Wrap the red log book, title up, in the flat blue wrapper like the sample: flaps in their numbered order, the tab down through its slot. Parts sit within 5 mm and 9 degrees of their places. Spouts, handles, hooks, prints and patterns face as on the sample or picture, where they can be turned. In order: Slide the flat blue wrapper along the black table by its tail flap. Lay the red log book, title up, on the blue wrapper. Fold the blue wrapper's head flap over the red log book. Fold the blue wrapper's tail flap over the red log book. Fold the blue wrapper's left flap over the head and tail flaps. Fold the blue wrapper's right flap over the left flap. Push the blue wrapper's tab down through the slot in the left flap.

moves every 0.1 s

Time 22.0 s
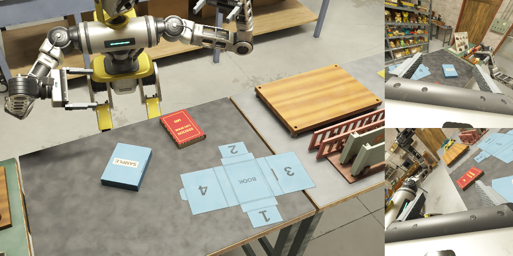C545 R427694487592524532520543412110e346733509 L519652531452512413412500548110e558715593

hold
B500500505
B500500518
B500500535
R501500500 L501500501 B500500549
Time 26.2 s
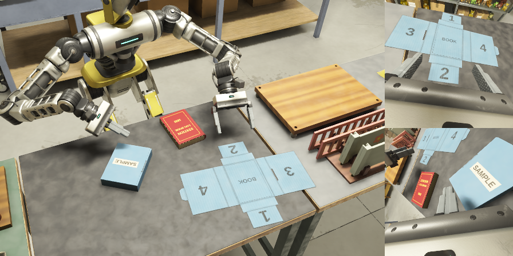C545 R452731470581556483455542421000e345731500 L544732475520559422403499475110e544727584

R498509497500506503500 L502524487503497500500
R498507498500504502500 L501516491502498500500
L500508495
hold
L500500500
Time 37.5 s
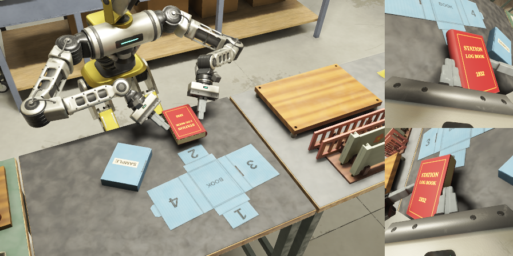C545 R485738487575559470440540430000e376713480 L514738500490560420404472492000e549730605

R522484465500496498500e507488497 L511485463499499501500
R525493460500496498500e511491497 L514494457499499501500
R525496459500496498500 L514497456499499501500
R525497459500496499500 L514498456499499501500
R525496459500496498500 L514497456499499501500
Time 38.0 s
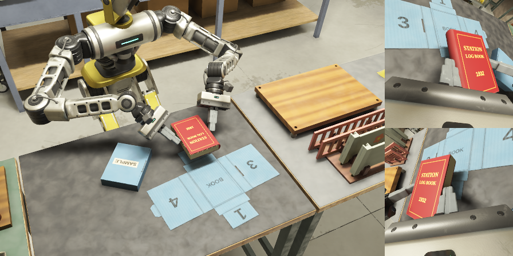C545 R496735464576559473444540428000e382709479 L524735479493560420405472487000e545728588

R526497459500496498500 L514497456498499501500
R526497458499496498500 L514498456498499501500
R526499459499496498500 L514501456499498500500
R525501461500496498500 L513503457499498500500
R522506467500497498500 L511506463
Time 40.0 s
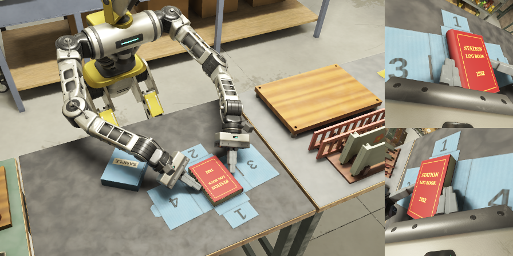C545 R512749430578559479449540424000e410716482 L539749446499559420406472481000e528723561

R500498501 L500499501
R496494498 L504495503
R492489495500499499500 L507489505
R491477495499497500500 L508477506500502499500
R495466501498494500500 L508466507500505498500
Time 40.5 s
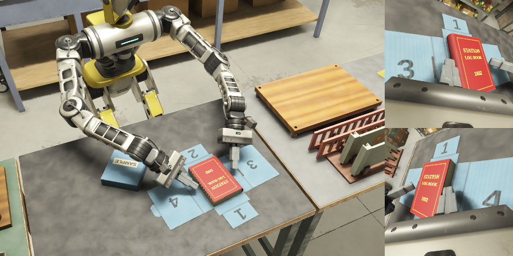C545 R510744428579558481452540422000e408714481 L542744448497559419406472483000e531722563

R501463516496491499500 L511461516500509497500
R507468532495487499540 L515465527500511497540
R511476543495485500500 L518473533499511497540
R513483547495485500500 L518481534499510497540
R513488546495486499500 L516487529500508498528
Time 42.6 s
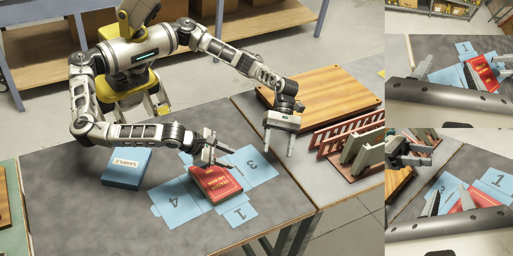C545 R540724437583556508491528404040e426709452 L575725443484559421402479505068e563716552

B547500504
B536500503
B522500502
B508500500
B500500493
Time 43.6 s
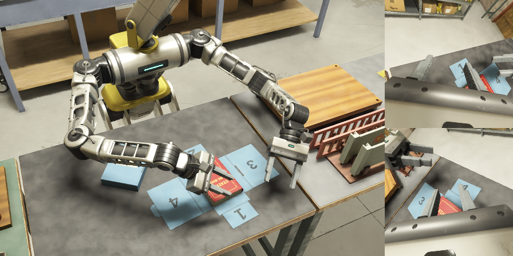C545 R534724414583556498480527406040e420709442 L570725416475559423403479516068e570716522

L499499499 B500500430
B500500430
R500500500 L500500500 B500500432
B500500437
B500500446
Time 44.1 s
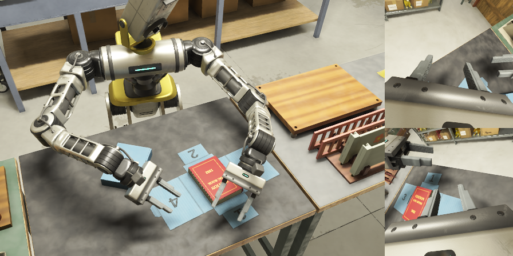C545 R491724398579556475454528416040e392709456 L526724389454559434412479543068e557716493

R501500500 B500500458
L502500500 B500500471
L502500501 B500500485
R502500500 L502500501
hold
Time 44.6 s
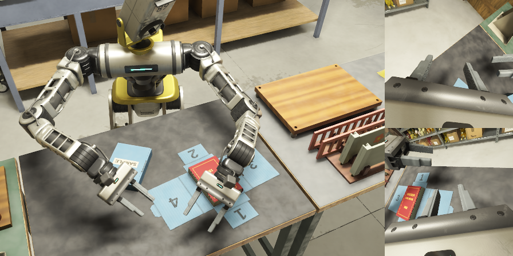C545 R476724395576556467446528421040e384709462 L510724384448559438417479551068e552716484

hold
L500500500
hold
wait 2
Le504493500
Le508487502
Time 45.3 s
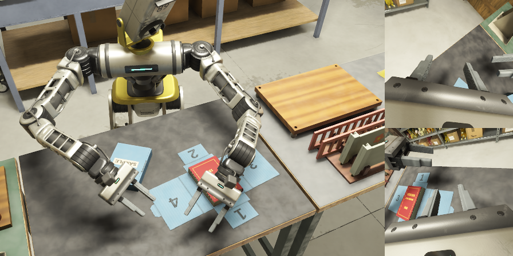C545 R477724395576556467446527421040e384709462 L510724384448559438417479551068e552715485

Le509484502
Le508484502
Le507484502
Le506485503
Le505486503
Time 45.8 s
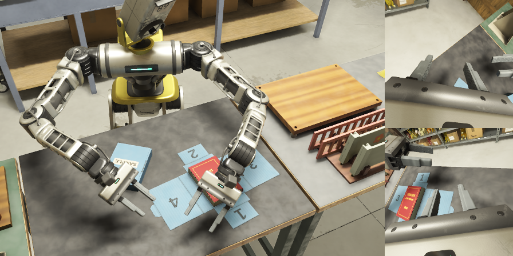C545 R477724395576556467446527421040e384709462 L510724384448559438416479551068e557707486

Le503488501
hold
hold
hold
hold
R508502509499496501500 L506503504500502499500
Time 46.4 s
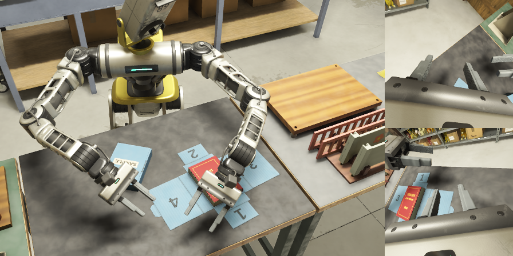C545 R477724395576556467446527421040e384709462 L510724384448559438417479551068e557703486

R516503520497492501500 L513505509499505499500
R524505529496488501500 L520508513498508499500
R528506535495485502500 L524509516498509498500
R532507539494483503500 L528511518498510497500
R533507542494482503500 L529511519498511497500
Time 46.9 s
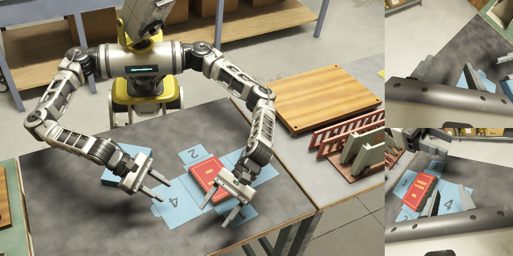C545 R490727411581556481466519408040e387711461 L522729391441559444424484563068e564708492

R533508542495482502500 L529512519498511497500
R534507542495483502500 L529512519498511497500
R534507543494483502500 L529513519498511497500
R533509541494482502500 L529513518498510497500
R529514536495483502500 L528516517498510497500
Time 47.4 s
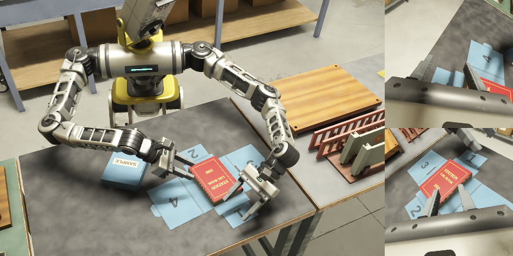C545 R509731435581559503498507400040e399714460 L538736402434560455438491578068e569711498

R525519530495485502500 L525520516498511498500
R518522520496488502500 L517522512499508498500
R512522511497491501500 L509521508499505498500
R505519505498495500500 L505517505
R501515501 L504512502
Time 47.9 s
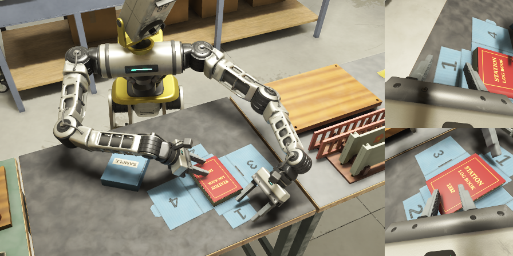C545 R517742445577561515519500402040e408719461 L546746408431561462448495585068e570715499

R499513499 L502507501
R499514499
R499515499
R498515499500500503500
hold
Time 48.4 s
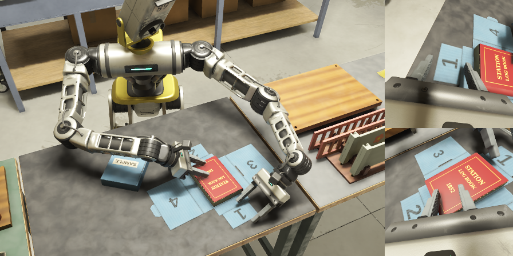C545 R518743445579559515519500402040e407721462 L547748408431562462448495585068e570715500

hold
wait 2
L501501498
R499515499
hold
hold
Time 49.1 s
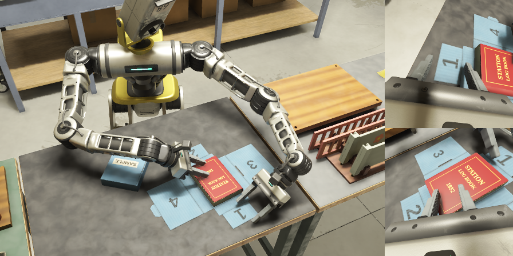C545 R518743445579559515519500402040e407721462 L547748408431562462448495585068e569715499

L499507501
L498512504
L497509507
L496502508
L497497506503501501500
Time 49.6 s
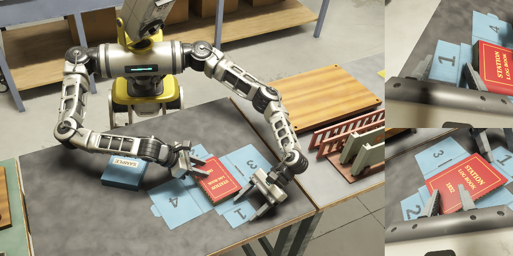C545 R518743445579559515519500402040e407721462 L546750411431562461448495585070e572717503

L499492502504501502500
L500497497
L502506494
L501507498
L497501504502500501500
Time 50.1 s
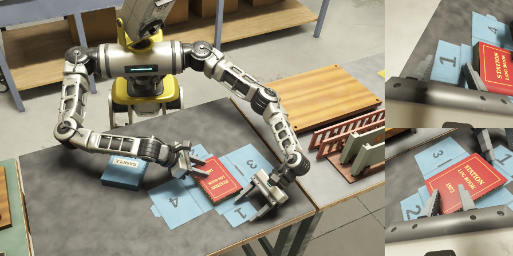C545 R518743445579559515519500402040e407721462 L546750410430562464449492585068e570717501

L498492504508500505500
L498484502513500508500
L497481504514501508500
L495482506513501508500
L494486508512501507500
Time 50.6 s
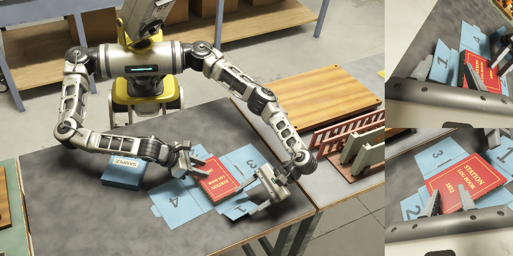C545 R518743445579559515519500402040e407721462 L545741413422558476451468581069e566712495

L493488509511501506500
L493493511508500505500
L493498512
L494508511501500501500
L494517509
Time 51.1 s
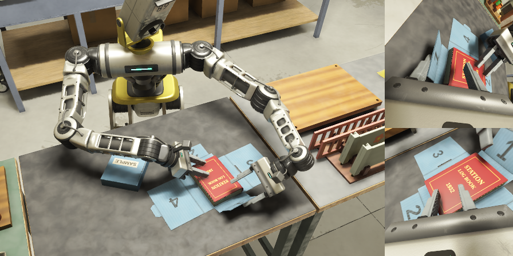C545 R518743445579559515519500402040e407721462 L541740419419556481453458578068e569713499

L496521507502500502500
L497519506503500502500
L496511505
L496504505501501501500
L497500505500501500500
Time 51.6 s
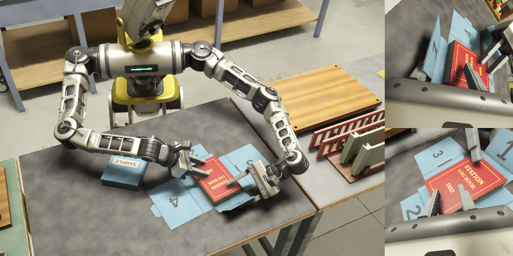C545 R518743445579559515519500402040e407721462 L539746422418555483454455577068e571717502

L497497505499500499500
L497494505499500499500
L497493505499500499500
L497494506
L496495507499500500500
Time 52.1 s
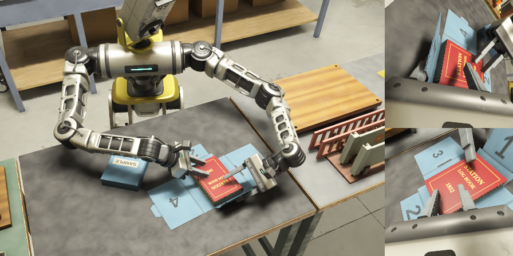C545 R518743445579559515519500402040e407721462 L537743426419556482453458578069e575716507

L496497508495500497500e510496515
L495498508490500494500e513494520
L496498507487500493500
L497498504485500492500
L498498503485501491500
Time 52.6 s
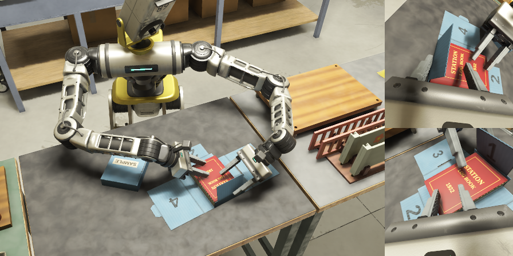C545 R518743445579559515519500402040e407721462 L534741429427561468449483584068e581714517

L499498503486501491500
L498500504489500494500
L497504506493500496500
L496507507497500498500
L496510507500500500493
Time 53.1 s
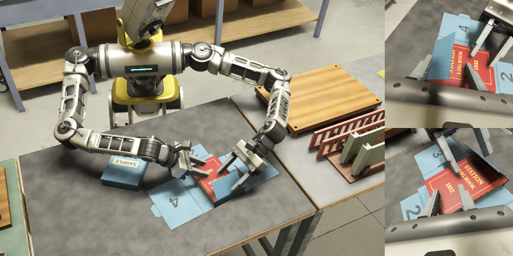C545 R518743445579559515519500402040e407721462 L533742432433561458448502585070e584713525

L498514505
R498513499 L499517502
R496503496499497504500 L501515499
R493493495499494503528
R488485508499492501500
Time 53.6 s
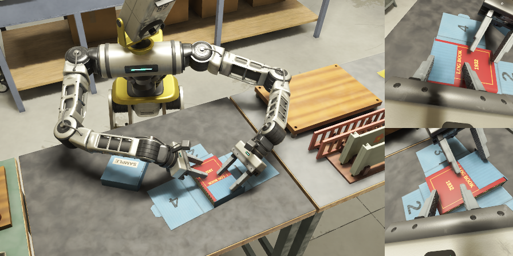C545 R515741445577561520525500403063e408720462 L532743432432559457448503585062e584713526

R482484524498490500500
R479492535498490500500
R479500539499489500500
R481509538499489500500
R485515533499490500500
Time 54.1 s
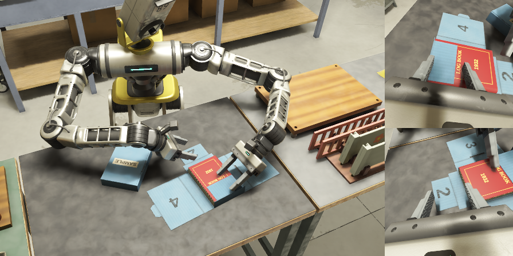C545 R504740465572562532544496410068e397721462 L532743432432559457448503586062e584713526

R491522521499491500500
R497525509500493499500
R500517502500496500500
hold
hold
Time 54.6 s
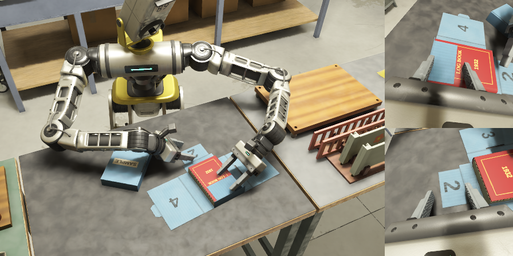C545 R502748469569562537551495414068e395726464 L532743432432559457448503586062e584713526

R500501499
hold
hold
R501501499
R501502498
hold
R501501499
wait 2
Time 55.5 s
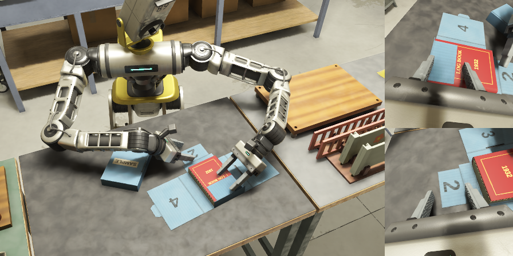C545 R502748469569562537551495414068e395726464 L532743432432559457448503586062e584713526

R501506497
R501511494500499500500
R503509491
R505503491
R504498492498500499500
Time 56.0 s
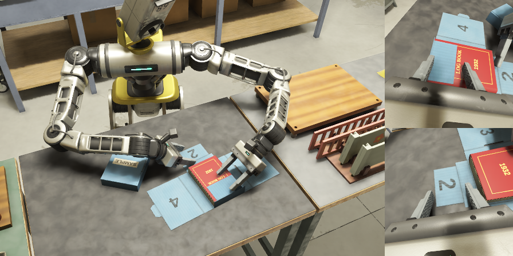C545 R503750466569562539552495415068e397727464 L532743432432559457448503585062e584713526

R502493495497501498500
R499496501
R497505504500500500500
R500506501500500500500
R504501494498500499500
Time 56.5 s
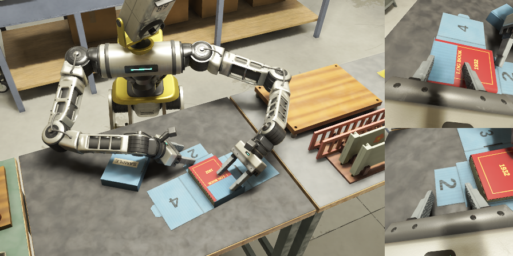C545 R503750466570561537552492415068e396728464 L532743432432559457448503586062e584713526

R504492494492500496500
R502483497487500492500
R503479495486501491500
R505481492488501492500
R506484489489500493500
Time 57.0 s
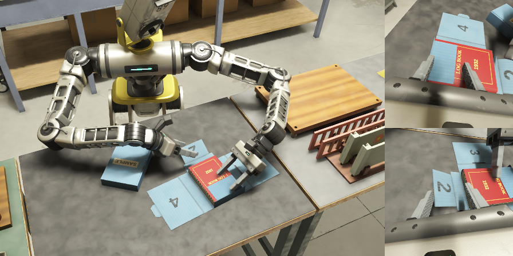C545 R504741464578558524549468419068e393725464 L532743432432559457448503586062e584713526

R507488488490500494500
R508493487493500496500
R509499486496500498500
R508509487
R506516490500501499540
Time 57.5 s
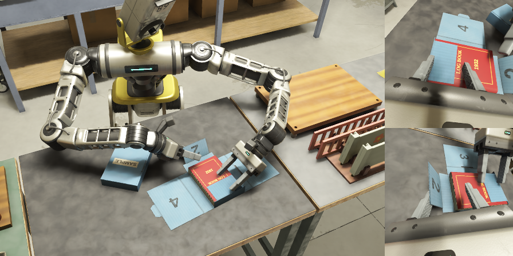C545 R508741458581556519548458423068e395725463 L532743432432559457448503586062e584713526

R506516491501500499540
R506511489500500500540
R508505487498500499500
R509502486497500498500
R508502488
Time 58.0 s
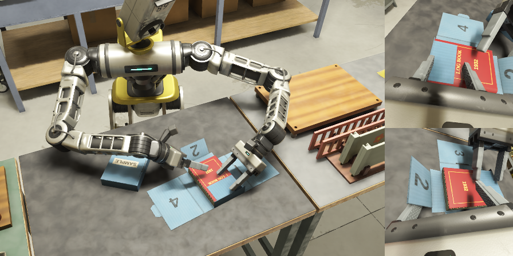C545 R512744452582555519547456424110e399727464 L532743432432559457448503586062e584713526

R506502490
R506500492500501500500
R505497493501501501500
R504494493
R505493492501500501500
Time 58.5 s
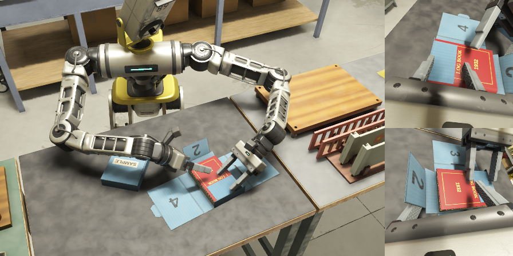C545 R514742449581556519547457423110e403726463 L532743432432559457448503586062e584713526

R506494491
R506496490501501500500
R506499489505501503500
R506500488509500506500
R506500491513500508500
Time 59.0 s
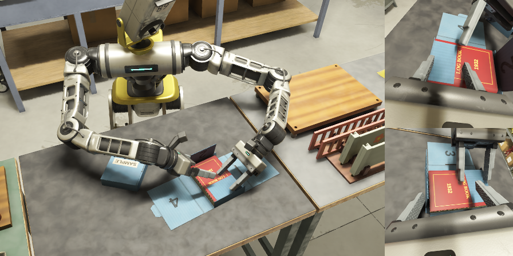C545 R517740444577559525550469419110e410722462 L532743432432559457448503585062e584713526

R504501493515501509500
R503501495515500509500
R503501495514500509500
R504503493511500507500
R505505492507501504500
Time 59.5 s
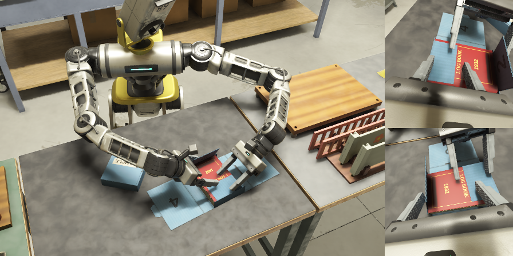C545 R518741441568562540553498415110e424715464 L532743432432559457448503585062e584713526

R505508492504501502500
R505510492
R504514493
R503517494 L501513502
R501516496 L502506502505499499500
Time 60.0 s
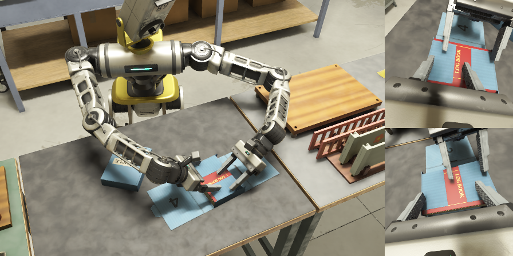C545 R520743439568560542552500415110e431714466 L532743433432560457448502585062e584713526

L505497502505496499500
R499516498 L512487504504490499500
L519481507503485498460
R498516499498500503500 L526488511503483498460
L531498513502482499460
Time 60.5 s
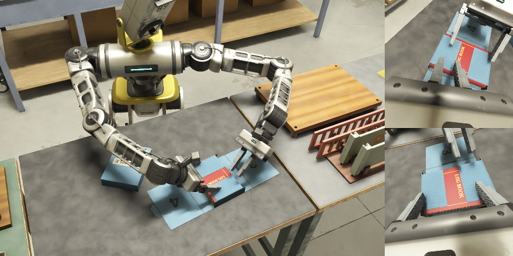C545 R520743439569559542552500415110e431714466 L542737438446564446429500571022e587708535

L532503514502482499478
R499516498 L532505514503483498500
L533506514503483498500
L533505514502482498500
L532505514502482498500
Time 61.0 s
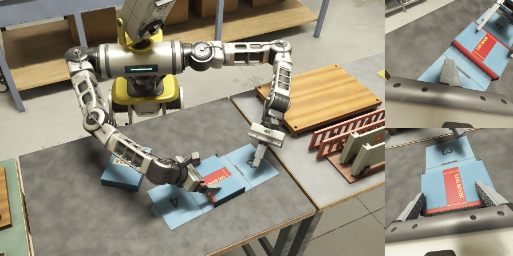C545 R520743439569559542552500415110e431714466 L560739446469568434409501542000e588700552

L532505514502483498500
L532506514502483498500
L531507514502483498500
L529511513502483498500
L525516512502483498500
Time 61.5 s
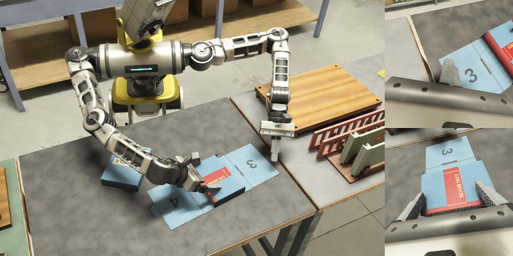C545 R520743439569559542552500415110e431714466 L576743454495571430401504511000e586694563

L519518509502486499500
L513516506502489499500
L508511503
L503505501500498500500
hold
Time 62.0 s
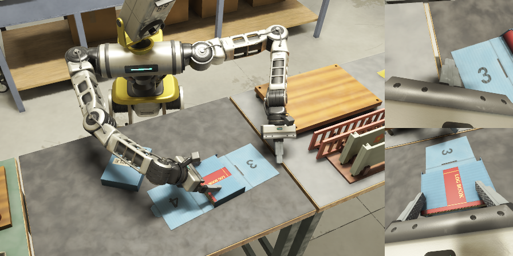C545 R520743439569559542552500415110e431714466 L581748457505572431400505497000e585693565

hold
L498507497501500500500
L495512496
L494509495
L494503495500500501500
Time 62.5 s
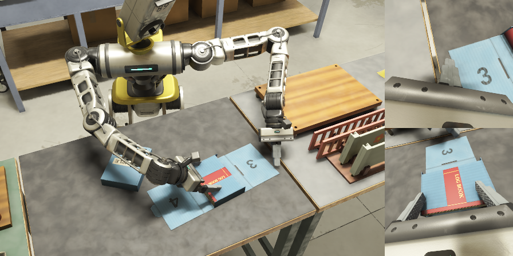C545 R520743439569559542552500415110e431714466 L579751456506572431400505497000e586694563

L495496496498500505500
L499492498495500508500
L504497501496500506500
L508507503498500503500
L504508500499500502500
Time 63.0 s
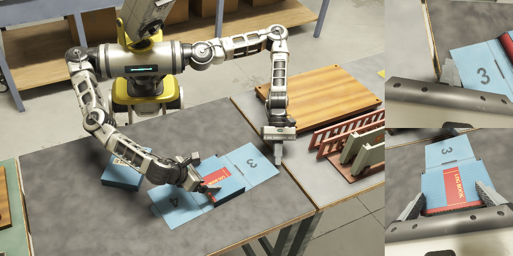C545 R520743439569559542552500415110e431714466 L580751457499569427400496497000e585692565

L495503496498500503500
L493495496496500508500e500504505
L496487497493501514500e498501509
L495481497491501516500
L494480496490500515500
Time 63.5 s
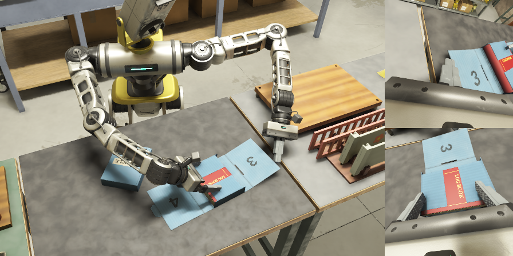C545 R521743439569559542552500415110e432713466 L578744455486558420403475499000e584693568

L491476493490500516500
L486474491491500515500
L480475487495501509500
L474480483
L471488482500501501500
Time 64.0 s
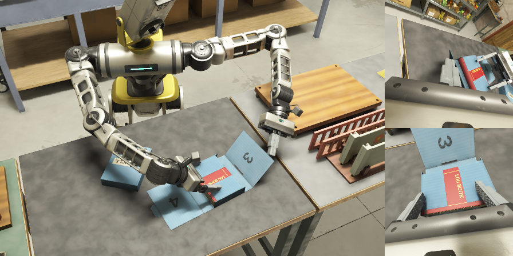C545 R520743439569559542552500415110e432713466 L568731449477546414408460502000e584694568

L470498481
L472505481
L472512482
L477519485501499499500
L483523488502499496500
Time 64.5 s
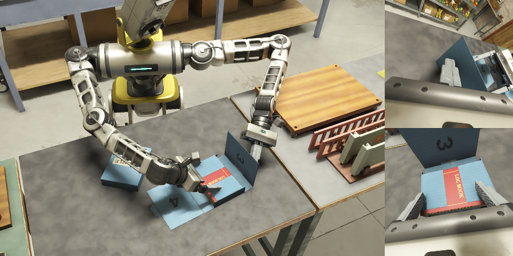C545 R520743439569559542552500415110e431713466 L554737441478547415408461502000e587698556

L492526493505500491500
L500526498509500487500
L505524502510500485500
L507521503510500484500
L505518502510500483500
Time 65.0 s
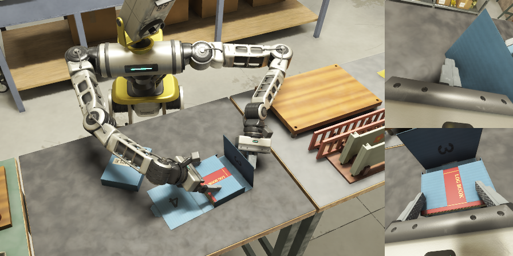C545 R520743439569559542552500415110e431713466 L555749441493564424401487498000e588703549

L502514499510500485500
L498509497507500490500
L495504496
L496500497498500504500
L497497497494501511500
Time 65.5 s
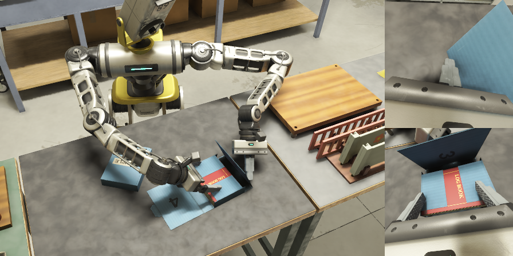C545 R521743439569559542552500415110e432713466 L554751441499568427400495497000e588707543

L497495497492501515500
L496494497491501517500
L495493497490500517500
L494494496490500516500
L493495495492501513500
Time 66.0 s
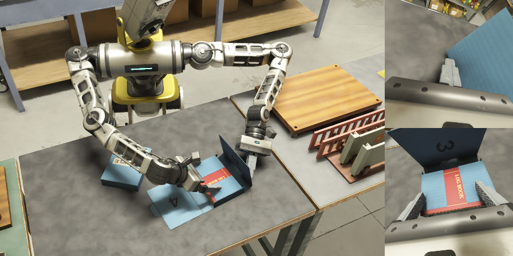C545 R520743439569559542552500415110e431713466 L553747440482552416405468500000e588702550

L492496495495501509500
L491499494
L490501494
L489502493502503498500
L489502493503506493500
